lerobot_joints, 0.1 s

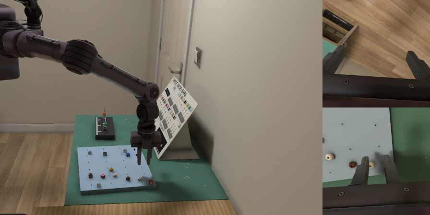R joints 93 69 -125 72 -60 11 -147, 445 -539 82, 0 0 -100, 89 -46 0, 25. L joints 3 121 0 127 -72 27 130, 350 372 320, 0 0 -100, 0 100 0, 110. Torso joints 808. Base. Camera -267 -1477 764, 59 72 -36, 79 -61 8
{"right_j1.pos": 93.4, "right_j2.pos": 69.1, "right_j3.pos": -125.3, "right_j4.pos": 71.7, "right_j5.pos": -59.5, "right_j6.pos": 10.8, "right_j7.pos": -147.5, "right_grip.pos": 23, "left_j1.pos": 3.1, "left_j2.pos": 121.2, "left_j3.pos": 0.1, "left_j4.pos": 127.1, "left_j5.pos": -72.4, "left_j6.pos": 26.5, "left_j7.pos": 130.4, "left_grip.pos": 100, "t1.pos": 807.6, "forward.pos": 0.0, "left.pos": 0.0, "turn_left.pos": 0.0}

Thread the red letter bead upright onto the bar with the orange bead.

{"right_j1.pos": 90.4, "right_j2.pos": 67.9, "right_j3.pos": -126.2, "right_j4.pos": 62.6, "right_j5.pos": -57.5, "right_j6.pos": 15.8, "right_j7.pos": -152.8, "right_grip.pos": 23, "left_j1.pos": 3.0, "left_j2.pos": 121.3, "left_j3.pos": 0.1, "left_j4.pos": 127.1, "left_j5.pos": -72.4, "left_j6.pos": 26.5, "left_j7.pos": 130.4, "left_grip.pos": 100, "t1.pos": 807.6, "forward.pos": -0.1, "left.pos": -0.2, "turn_left.pos": 0.0}
